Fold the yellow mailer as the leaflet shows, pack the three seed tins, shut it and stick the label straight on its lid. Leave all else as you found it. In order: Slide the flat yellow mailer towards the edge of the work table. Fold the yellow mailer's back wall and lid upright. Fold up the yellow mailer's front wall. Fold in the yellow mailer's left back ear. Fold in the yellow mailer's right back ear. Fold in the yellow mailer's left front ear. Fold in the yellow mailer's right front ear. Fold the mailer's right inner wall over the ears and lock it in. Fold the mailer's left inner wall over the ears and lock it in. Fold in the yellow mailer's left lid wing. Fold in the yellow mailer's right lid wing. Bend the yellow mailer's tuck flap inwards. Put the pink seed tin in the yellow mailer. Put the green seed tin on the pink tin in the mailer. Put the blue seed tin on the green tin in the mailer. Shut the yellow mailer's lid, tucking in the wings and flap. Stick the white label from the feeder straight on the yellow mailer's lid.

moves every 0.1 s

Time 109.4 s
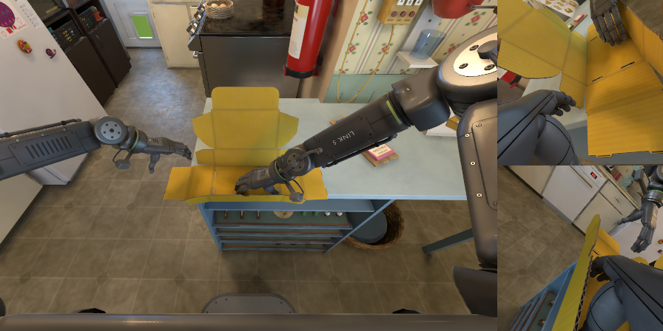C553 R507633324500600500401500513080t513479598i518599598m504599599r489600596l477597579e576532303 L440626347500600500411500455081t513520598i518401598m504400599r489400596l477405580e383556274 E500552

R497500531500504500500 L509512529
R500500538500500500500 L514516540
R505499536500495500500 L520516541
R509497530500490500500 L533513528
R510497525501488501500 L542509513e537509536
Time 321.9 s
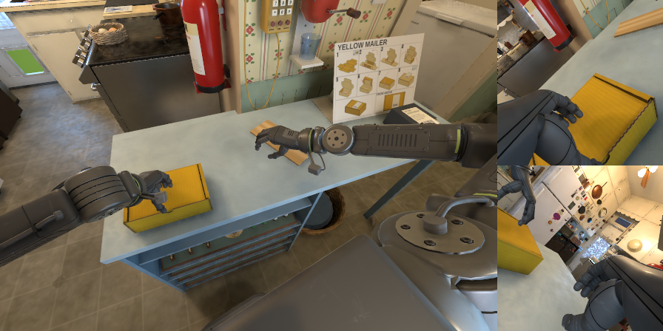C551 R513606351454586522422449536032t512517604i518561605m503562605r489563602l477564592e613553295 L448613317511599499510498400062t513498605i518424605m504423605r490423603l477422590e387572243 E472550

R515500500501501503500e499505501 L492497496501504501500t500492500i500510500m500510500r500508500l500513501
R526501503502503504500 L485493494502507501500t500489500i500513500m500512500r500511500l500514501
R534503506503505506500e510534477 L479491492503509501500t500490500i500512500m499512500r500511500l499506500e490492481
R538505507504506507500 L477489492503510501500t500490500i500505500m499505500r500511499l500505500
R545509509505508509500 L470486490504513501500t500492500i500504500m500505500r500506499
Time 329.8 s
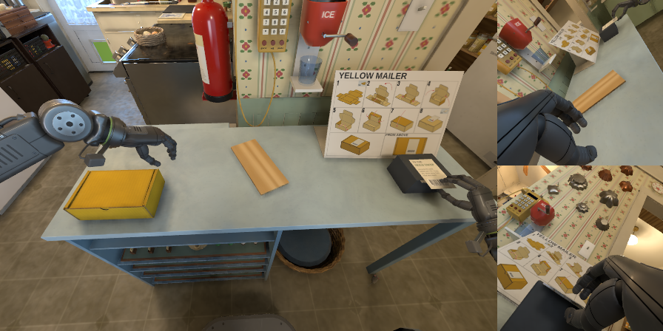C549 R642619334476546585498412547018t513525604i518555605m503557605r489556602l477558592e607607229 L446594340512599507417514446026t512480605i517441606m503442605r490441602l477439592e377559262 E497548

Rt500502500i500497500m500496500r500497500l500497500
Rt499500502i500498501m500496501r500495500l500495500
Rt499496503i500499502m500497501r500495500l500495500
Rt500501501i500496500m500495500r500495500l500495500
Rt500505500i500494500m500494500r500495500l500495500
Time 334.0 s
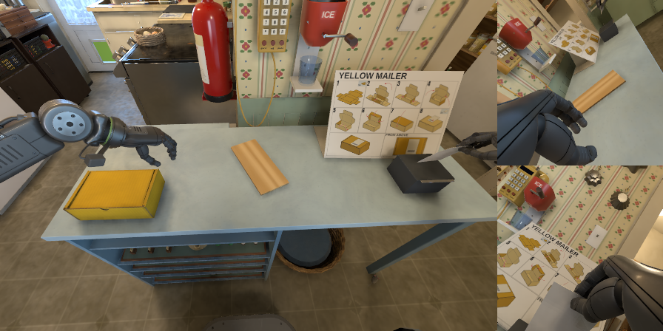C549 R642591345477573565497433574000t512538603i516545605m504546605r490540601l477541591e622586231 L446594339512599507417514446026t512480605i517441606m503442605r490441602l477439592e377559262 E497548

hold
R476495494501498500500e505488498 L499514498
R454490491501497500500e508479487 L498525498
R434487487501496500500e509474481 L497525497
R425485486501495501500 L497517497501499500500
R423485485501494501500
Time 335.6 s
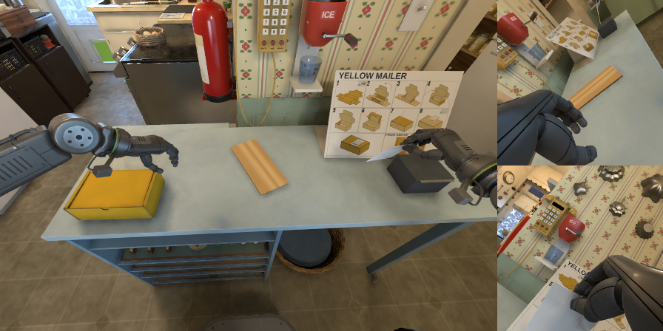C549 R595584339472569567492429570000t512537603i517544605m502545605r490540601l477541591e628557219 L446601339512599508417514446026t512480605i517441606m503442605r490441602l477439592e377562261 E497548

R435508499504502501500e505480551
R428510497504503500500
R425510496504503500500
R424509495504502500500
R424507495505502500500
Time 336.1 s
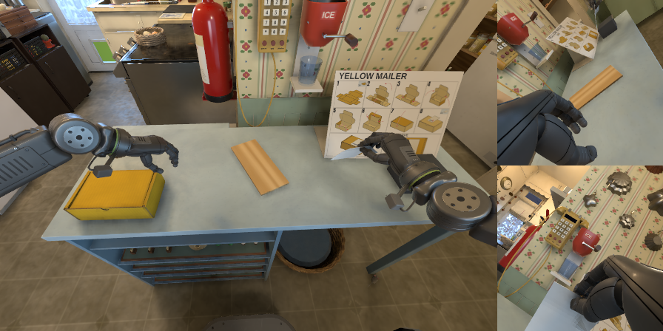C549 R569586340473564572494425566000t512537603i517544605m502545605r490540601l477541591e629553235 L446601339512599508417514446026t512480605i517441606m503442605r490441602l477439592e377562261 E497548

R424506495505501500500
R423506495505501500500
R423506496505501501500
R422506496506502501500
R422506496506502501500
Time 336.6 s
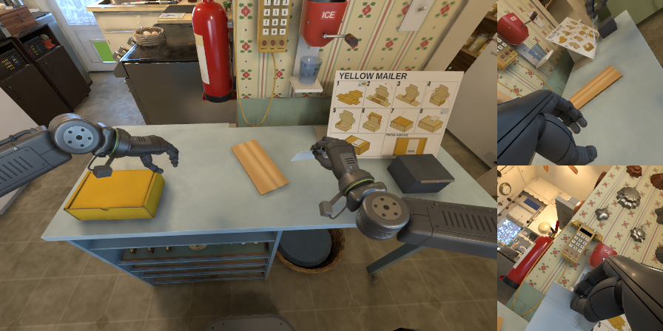C549 R539588339474559576496420560000t512537603i517544605m502545605r490540601l477541591e622566263 L446601339512599508417514446026t512480605i517441606m503442605r490441602l477439592e377562261 E497548

R422506495506502500500e437553574
R421505495506501500500e430561559
R421505495506501500500e423568543
R421505495506501501500e418571528
R422505495506501501500e415570514
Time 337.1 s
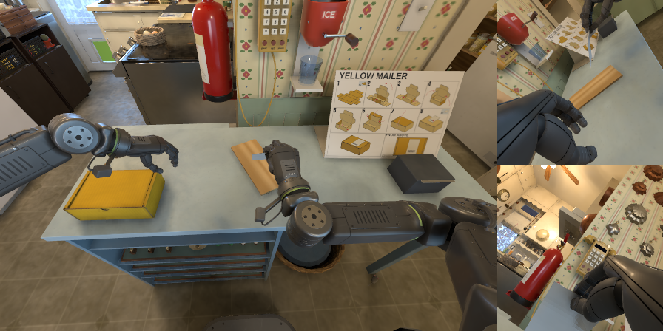C549 R510589339476553581497416554000t512537603i517544605m502545605r490540601l477541591e597589285 L446601339512599508417514446026t512480605i517441606m503442605r490441602l477439592e377562261 E497548

R423505495506502501500e412566502
R423505495506502501500e411559491
R425505496506502501500e412550482
R441504496e432534483
R464503497e459519488
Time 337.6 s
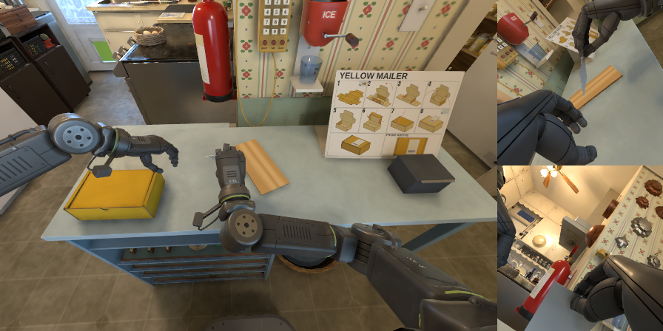C549 R481591338478548585499413549000t512537603i517544605m502545605r490540601l477541591e565612283 L446601339512599508417514446026t512480605i517441606m503442605r490441602l477439592e378562261 E497548

Rt502519491i499482491m502491494r500499500
R496501498
hold
R500501498501499500500
hold
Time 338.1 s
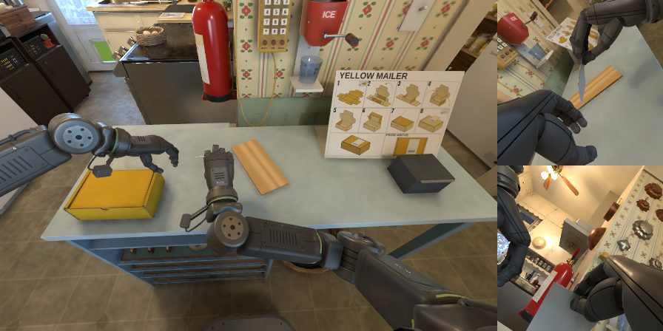C549 R477591338478547586499412548000t512537603i517544605m502545605r490539601l477541591e560614281 L446601339512599508417514446026t512480605i517441606m503442605r490441602l477439592e377562261 E497548

hold
R501500499
B500504500
B500513500
B500525500
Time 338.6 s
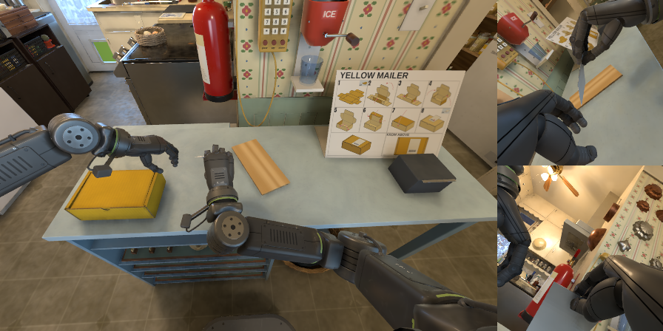C549 R477591338477546586499412547000t512537603i517544605m502545605r490539601l477541591e559614281 L446601339511599508417514446026t512480605i517441606m503442605r490441602l477439592e376562261 E497548

B500536500
B500546500
B500553500
B500559500
R500501498500501500500 B500562500
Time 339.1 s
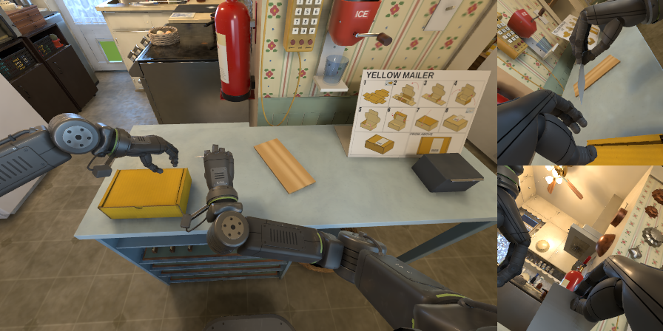C549 R477591338477546586499412547000t512537603i517544605m502545605r490539601l477541591e560614281 L446601339512599508417514446026t512480605i517441606m503442605r490441602l477439592e377562261 E497548

Rt502518491i499481490r500499500 B500563500
B500562501
B500559501
B500553501
Rr501499500 B499546500
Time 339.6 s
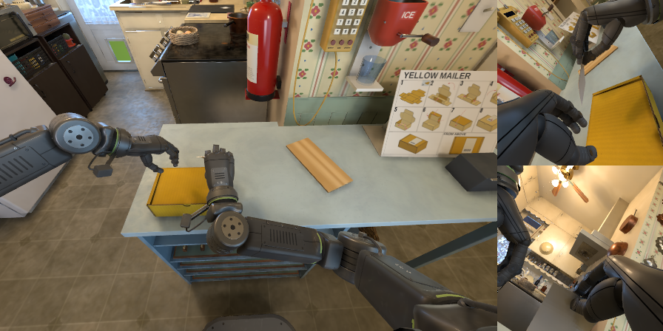C549 R478591339478546586499412547000t512537603i517544605m502545605r490538601l477541591e562614281 L447601340512599508417515446026t512480605i517441606m503442605r490441602l477439592e380562262 E497548

B499536501
B499526501
B500514501
hold
hold
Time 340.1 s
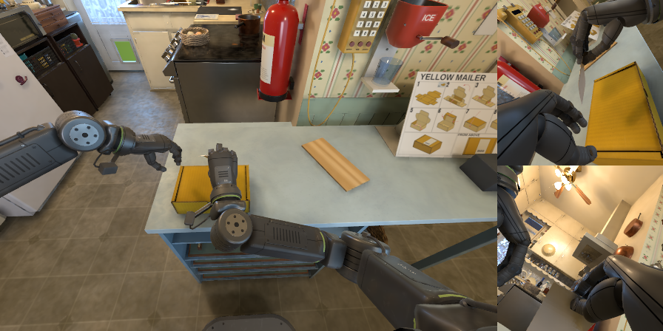C548 R480591340478546586499412547000t512537603i517544605m502545604r491537601l477541591e565614283 L449601342512599508417515446026t512480605i517441606m503442605r490441602l477439592e382562266 E497548

hold
hold
hold
hold
hold
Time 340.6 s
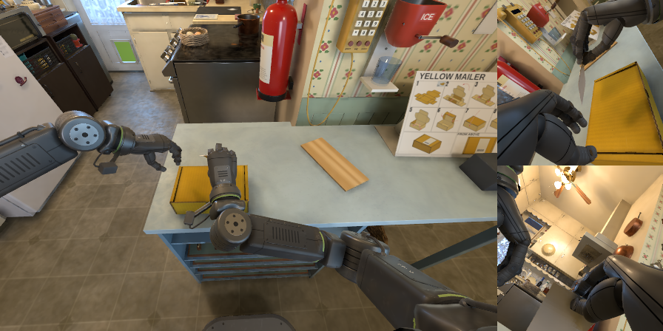C548 R479591341478546586499412547000t512537603i517544605m502545604r491537601l477541591e564614283 L448601342512599508417514446026t512480605i517441606m503442605r490441602l477439592e381562266 E497548

hold
hold
hold
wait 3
R501513497500500504500e492510488 L500505497
R500524495500500507500e492516479 L499509496
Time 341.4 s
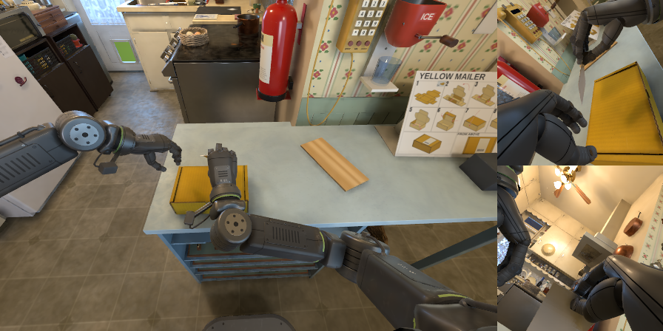C548 R479592340478546586500412547000t512537603i517544605m502545604r491537601l477541591e564614283 L448601342512599508417514446026t512480605i517441606m503442605r490441602l477439592e381562266 E497548

R500529494e492516479 L499509496
R500524494501500504500e494510486
R501521491502500502500e496507490
R501520487503500501500e495509485
R502522483503499500500e495512479
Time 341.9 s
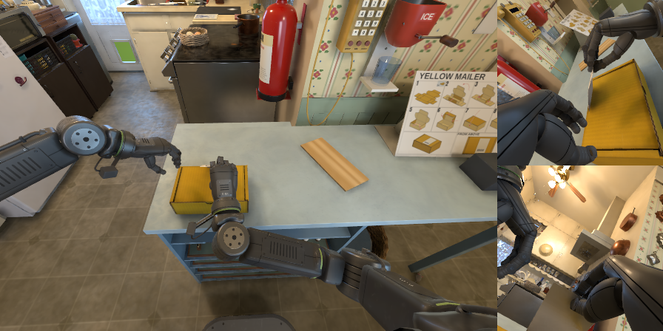C548 R479601338475544587505411546000t512537603i517544605m502545604r491537601l477541591e564619275 L448604341512599508417514446026t512480605i517441606m503442605r490441602l477439592e381563265 E497548

R501523482504499500500e495512478
R502525483504500500500t501518492i499480489e496509483
R501527484504500500500
R502528486504500500500
R502527489504500500500
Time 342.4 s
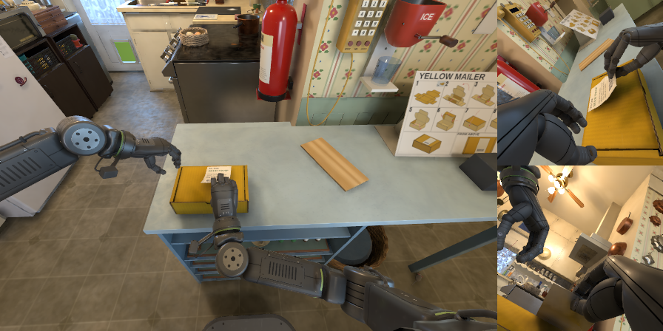C548 R479610332475539589504409542000t511537603i517543605m502544604r491537601l477541591e565623267 L448604341512599508417514446026t512480605i517441606m503442605r490441602l477439592e381563265 E497548

R501520492
R501512495
Rt502519491r500498499
hold
hold
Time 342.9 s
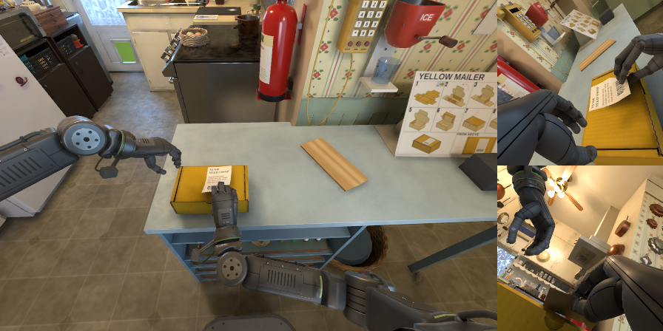C548 R479615331475537590504408539000t511536603i517543605m502546604r490539602l477541591e566624266 L448604341512599508417514446026t512480605i517441606m503442605r490441602l477439592e381563265 E497548

R502502501500500501500i499482490m502490495r501495497
hold
hold
hold
hold
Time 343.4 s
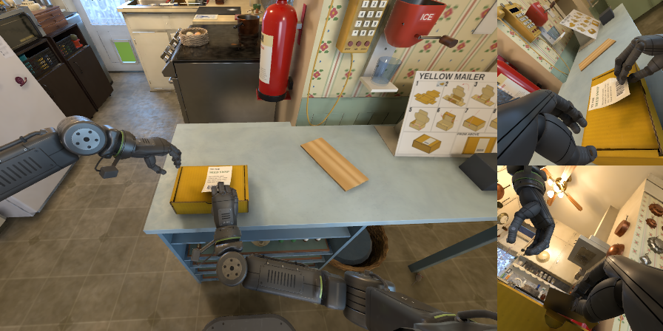C548 R479615331475536590505408539000t512536604i518543605m503545604r490539602l477541591e565624266 L448604341512599508417514446026t512480605i517441606m503442605r490441602l477439592e381563265 E497548

hold
L503500499
L504500499
hold
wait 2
Rm501492496r501494496
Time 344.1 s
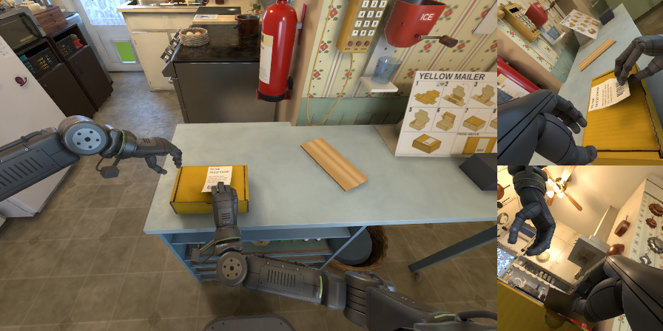C548 R479615331475536590505408539000t512536604i518543605m503545604r490539602l477541591e565624266 L448604341512599508417514446026t512480605i517441606m503442605r490441602l477439592e381563266 E497548

hold
hold
R502499499500499500500
R502498499500498500500e495501499
R502498499500497500500e497502497
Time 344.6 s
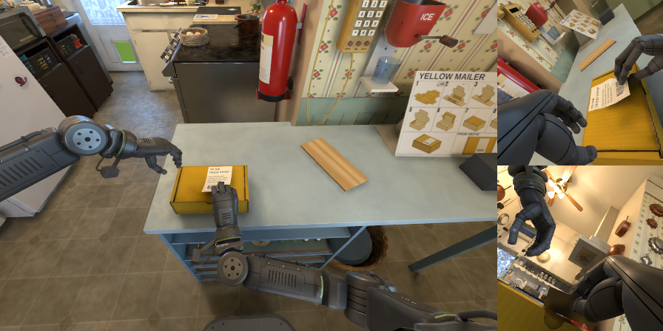C548 R479615330474536589504408539000t511536604i518543605m502545604r490538601l477541591e566624266 L448604341512599508417514446026t512480605i517441606m503442605r490441602l477439592e381563265 E497548

R502499498500496500500e497502495
R502501498e497502497
R501503498
R501503499500499501500
R501503499
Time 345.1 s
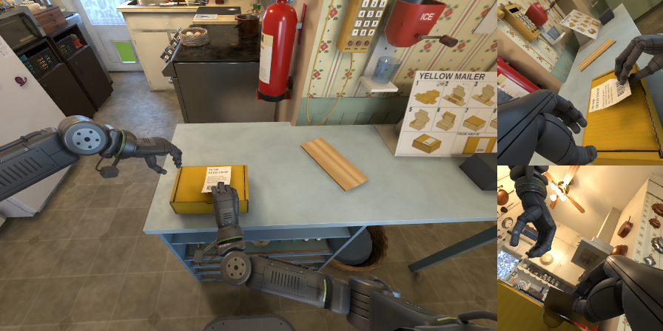C548 R479615330471536588503408539000t512536604i518543605m502545604r490538601l477541591e567625263 L448603341512599508417514446026t512480605i517441606m503442605r490441602l477439592e381563265 E497548

hold
hold
hold
L522504503497506502500t500505500i500495500m500495500r500495500l500495500
L542507508495511504500
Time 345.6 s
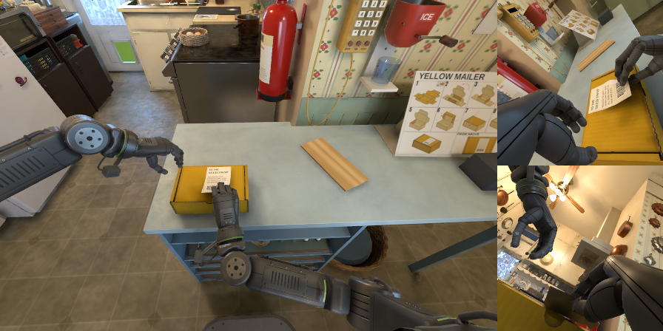C548 R479615330471536588503408539000t512536604i518543605m502545604r490539601l477541591e567625263 L450604342511599506416513447031t512482605i517439606m503439606r490438602l477437592e382563267 E497548

L560510513493517505500m500496500
L567511514492519506500
L570512514492520506500e553510560
L567513512492519506500e556507555
Rt503520491i498483491m502493497r501494496 L550521509494514504500
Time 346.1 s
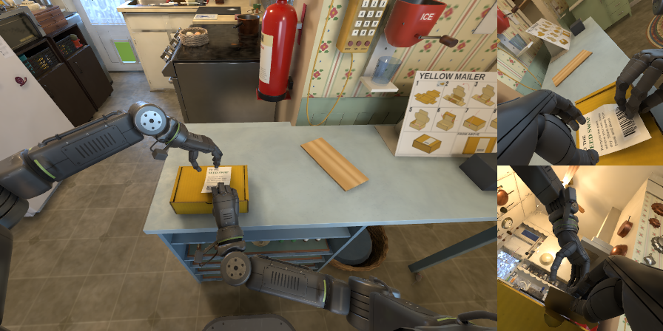C548 R479615330471536588503408539000t512536604i518543605m502545604r490539601l477541591e567625263 L474609347504600493405502469036t512485604i517436606m503437606r490436602l477434592e398567288 E497548

L530528504
L513530501499503501500
L504525499
Rm500494497r503494497 L501518498
Rt501516493i498487493m500496498r502495498 L501512499
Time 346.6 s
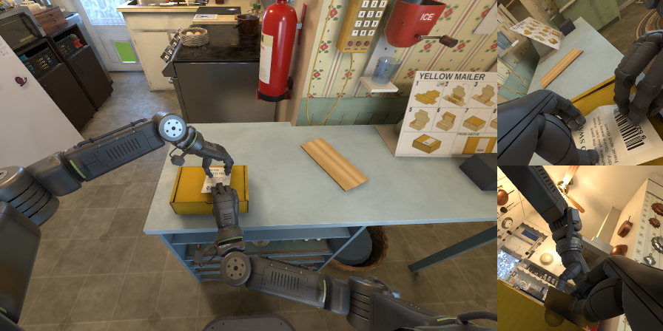C548 R479615330471536588503408539000t513535604i518543605m504544604r491538600l477541591e567625263 L479617348502600491404500473035t512485604i517436606m503437605r490436602l477434592e405571293 E497548

R502499500t500506498i499495498m500499499r500498499 L501508499m500499500
R501497501t499500500i500501500m500501500r498500499
R502494503t499499500m500502500r499501499l500502500
R502491502t500499500i500502500m500503501r499502499l500503500 Lm500498501
R502492494t500499499i500502499m500503500r499502500l500503500
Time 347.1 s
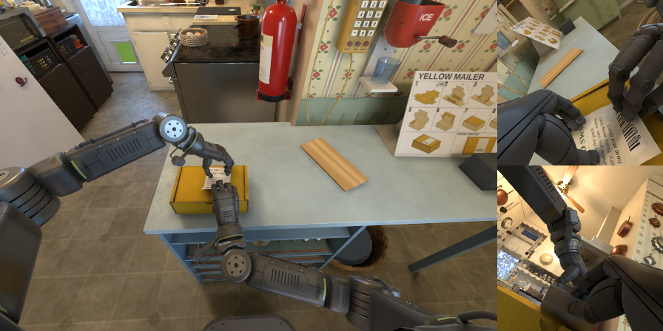C548 R479614331471537588503408539001t513531605i518545605m504547605r488540599l477543591e566625264 L479618348502600492404500473036t513485604i517436606m504438604r490436602l477434592e406571293 E497548

R502494485t500496499i500506500m500506500r499507501l499507500 Lm499497502
R502496477t500493499i500509501m500507501r500512501l499510501
R505496473t501500499i500504501m499502501r500508501l499507501 Lt499500500m499496502
R521492472t502496499i500506500m499505500r501510501l500508501
R541487475499499499500t503499499i500503500m499502500r501505501l501505500e536496490 Lm499494503
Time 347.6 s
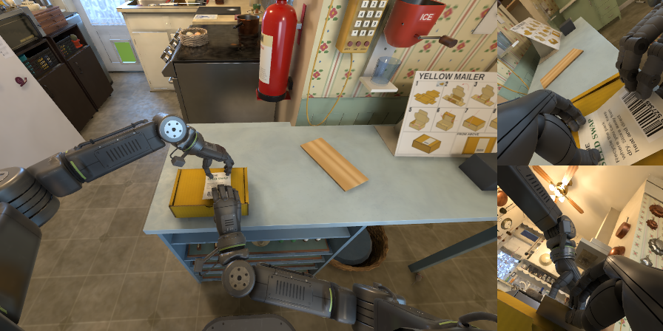C548 R482611324471537588503408539020t511521605i518553605m504554605r488553601l476555592e568626260 L479618348503600492404500473035t515485604i518437605m504438604r490436602l477434592e405571293 E497548

R558486488495499496500t503494498i500508500m500508500r501509501l501509500e552488495 Lm499494503
R567487504489498493500t502489498i499511500m500511500r501512501l500511500e561479503 L501505499m499494503
R570490519485498490500t501488499m500509500l500509500e562469510 L501497499m499493503
R570490526483497489500t501491500 L500490496
R569490527482497488500t500495500i500502500 L501488482
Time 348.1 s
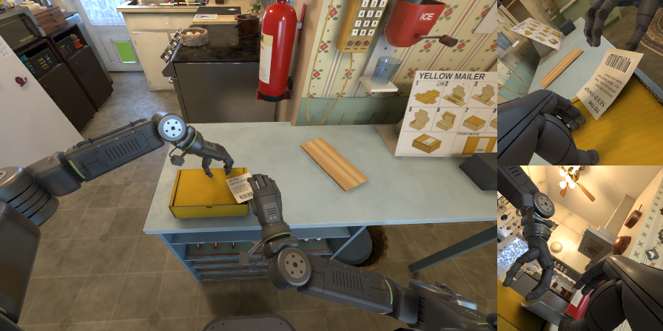C548 R506607327473553580493416553043t514509603i517565605m503565605r489566602l477567592e592617259 L479617347503600492404500473038t513485604i517436606m503433607r490436602l477434592e405571293 E497548

R569489527482497488500t500498501 L502490468
R569490526481497487500t499500501 L502499468m501503499
R566490525482497488500t499502501 L501508478m501504498e492504492
R550493519486498491500t499503501 L501513489m501504498e498505497
Rt499504501 L501514496m500502499
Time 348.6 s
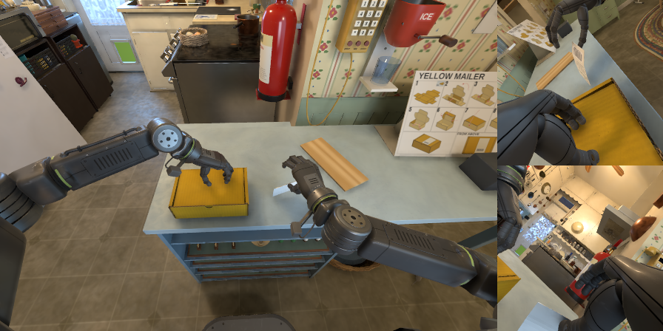C548 R530604336479573565478432570042t513510604i517565605m503565605r489566602l477567592e616593262 L479617339502600492404500473036t513485604i517436606m504436605r490436602l477434592e400570289 E497548

Rt499504500
L501504498
Rt500503500 L500497498
L501490496
L501488482
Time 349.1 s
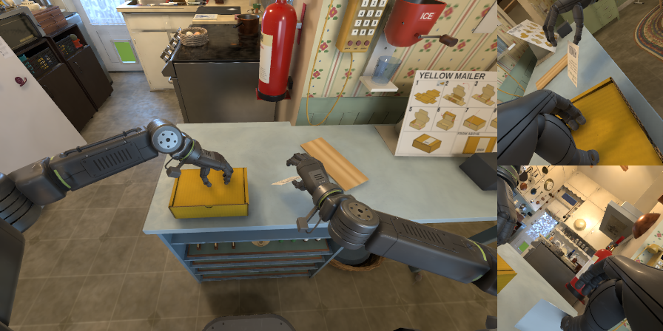C548 R531604336480575563478434571038t512514605i517565605m503565605r489566602l477567592e618589262 L479616339502600492404500473036t513485604i517436606m503436605r490436602l477434592e400570289 E497548

L503490468
L502500468
L502508478
Rt500499500 L501513490
L502514496
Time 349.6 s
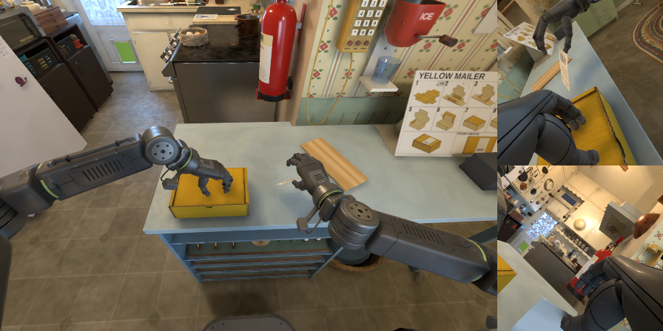C548 R531604336480575563478434571038t512514605i517565605m503565605r489566602l477567592e618589262 L479617331502600492404500473036t513485604i517436606m503436605r490436602l477434592e397570286 E497548

L502510498
L502503498
L501488498
R502501499 L497474498t500503500i500497500m500496501r500497500l500497500e496487500
L480469499501497500500t500508500i500492500m500491501r500492500l500494500
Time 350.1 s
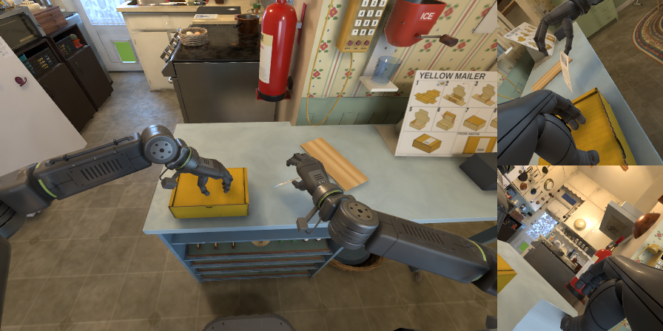C548 R531604336480575563478434571038t512514605i517565605m503565605r489566602l477567592e618589262 L479614330502600492404500473039t512486604i517435606m503434605r490434602l477433592e396570285 E497548

L459472498503495498500
L441479497504492497500m500496500
L432483496505491497500l500498500
Rt501499500 L430486496505491497500l500498500
L430486497505491497500
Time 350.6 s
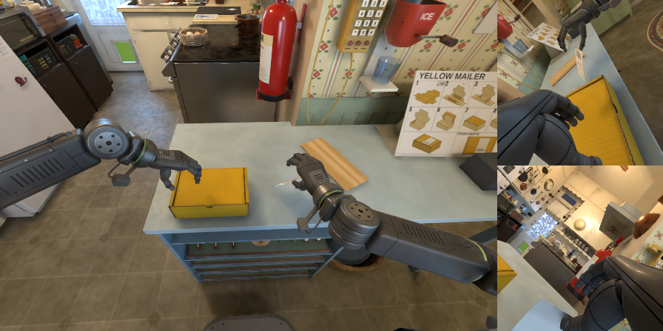C548 R532604336480575563478433571039t513513605i517565605m503565605r489566602l477567592e618589262 L457606330507600498407506464052t512493604i517429606m503429606r490428602l477427592e384564271 E497548

L429486497505491497500l500499500
L429486497505491497500
L428486496505490497500
L432486497504491497500
Rt499500500 L450490497503493498500
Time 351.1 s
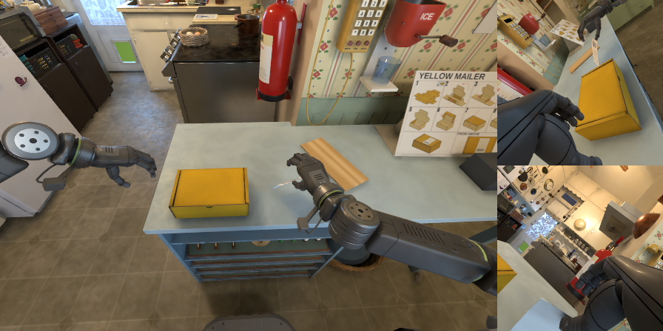C548 R532604336480575563478433571039t513513605i517565605m503565605r489566602l477567592e618589262 L429601330512599505413513453052t512493604i517429606m503429606r490428602l477426592e375559251 E497548

L472494498
hold
hold
hold
Rt500501500
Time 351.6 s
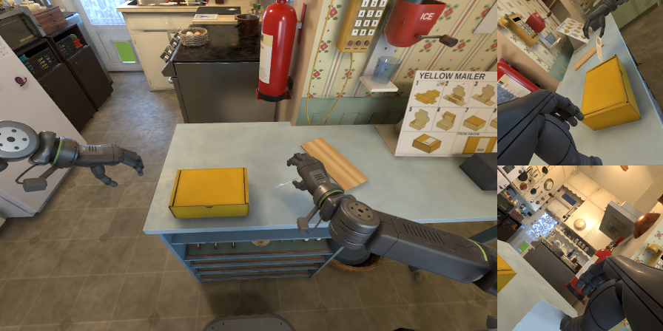C548 R532604336480575563478434571039t512513605i517565605m503565605r489566602l477567592e618589262 L424600330512599507414514451052t512493604i517429606m503429606r490428602l477426592e374558247 E497548

hold
hold
R503501499
R504502499
R505502499
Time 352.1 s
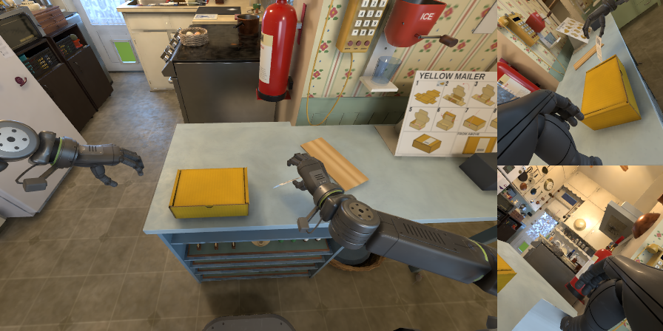C548 R532604336480575563478434571038t513514605i517565605m503565605r489566602l477567592e619589262 L424600330512599507414514451052t512493604i517429606m503429606r490428602l477426592e374558247 E497548

hold
hold
hold
Rt500500499
hold
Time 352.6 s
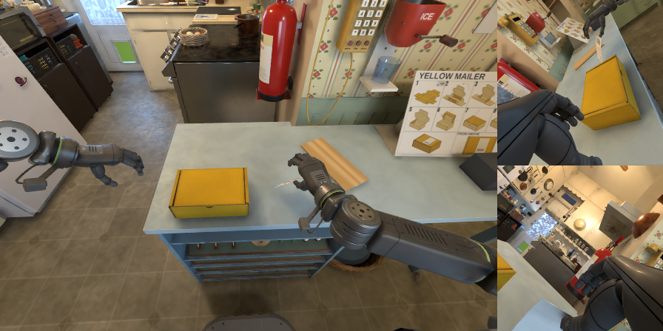C548 R532604337480575563478434571038t513514604i517565605m503565605r489566602l477567592e619588261 L424600330512599507414514451052t512493604i517429606m503429606r490428602l477426592e374558247 E497548

R501499498501501500500
R496488496505505503500
R490476493509509507500
R485465491513513510500t500500501
R481462491515515512500
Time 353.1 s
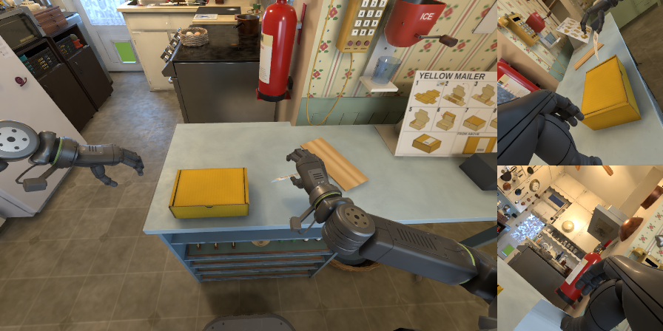C548 R529597335481567571488426567039t513513604i517565605m503565605r489566602l477567592e615593263 L424600330512599507414514451052t512493604i517429606m503429606r490428602l477426592e374558247 E497548

R473468491516514510500e440557516
R463478491516512509500e425566507
R452489491517509506500e411571494
R444497491517508504500e402567482
R439502492518507502500e403555478
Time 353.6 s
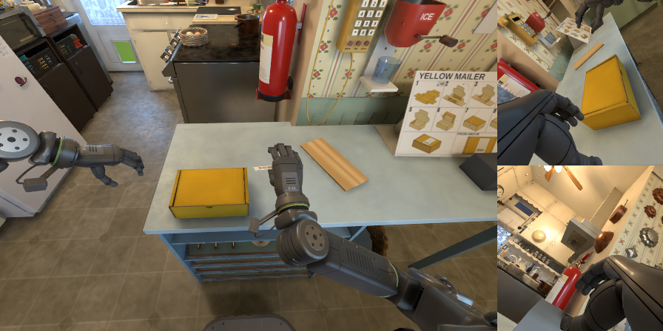C548 R513589333487549586504413550038t513514605i518565605m503565605r489566602l477567592e591616263 L424600330512599507414514451052t512493604i517429606m503429606r490428602l477426592e374558247 E497548

R436505492517506502500 L504500499t500497500i500502500m500503500r500503500l500503500
R435509492516504501500 L516502504500498500500t500491500i500508500m500509500r500508500l500508500
R435512492515502501500 L531505510500497500500t500488500i500511500m500512500r500512500l500512500
R436514493513501501500 L543507515500496500500t500496500i500501500m500501500r500505500l500505500e508509531
R440517493512500501500 L549507517501495500500t501482496i500508498m500504498r500505500l500505500
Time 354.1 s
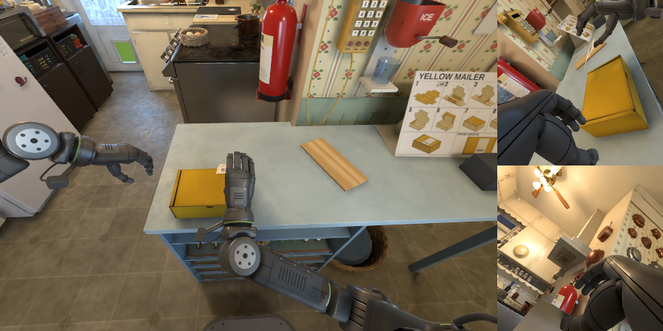C548 R489592332492531595508405531038t513514605i518565605m503565605r489566602l477567592e564627259 L433602333512599506415513449035t513483604i517436606m503437606r490438602l477436592e376559251 E497548

R456524494 L551507517501495500500t500498500i500505500m500503500
R474530495 L549506515501495500500i500502500m500501500
R490531496e492499503 L537505510t501488497i500508498m500505499
R499529495 L524503506t500501501i500501500m500502500
R501525495 Lt501491498i500506499m500504499
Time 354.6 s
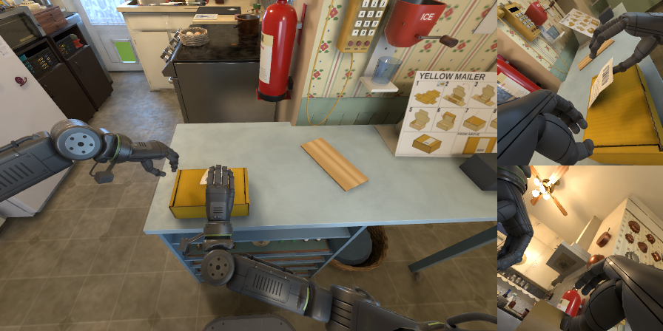C548 R480602330491525596508404526038t513514605i518565605m503565605r489566602l477567592e556627259 L447604338511599507418514445018t513474603i517444605m503442605r490441602l477439592e379562262 E497548

R501523494 Lt499508502i500497501m500499501
R501521494e494502494 L502500498i500497501
R502520494t500499500e492503489
R502515496e491503489 Lt500503500
R502509497
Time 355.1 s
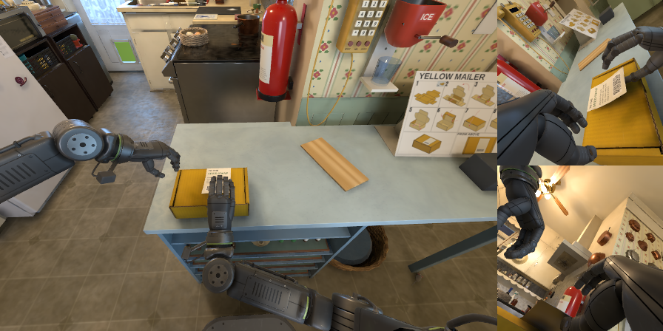C548 R480610329491525596508404526039t512513605i518565605m503565605r489566602l477567592e556628256 L447604338512599508418514445026t512480604i518442606m503441605r490441602l477439592e380562263 E497548

hold
hold
hold
hold
R501499497t500500499
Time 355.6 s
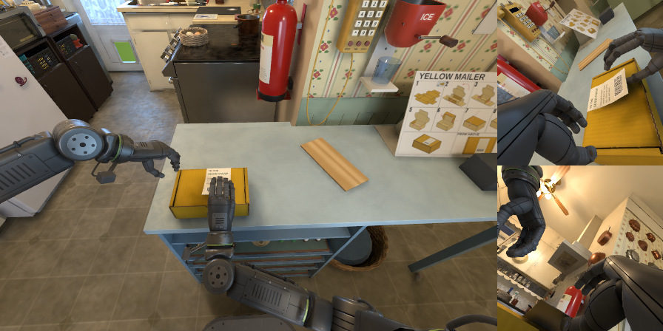C548 R480610329491525596508404526039t512513605i518565605m503565605r489566602l477567592e556628254 L447604338512599508418514445026t512480604i518442606m503441605r490441602l477439592e380562263 E497548

R501499495
R501500493t501501500
R502501493
hold
hold
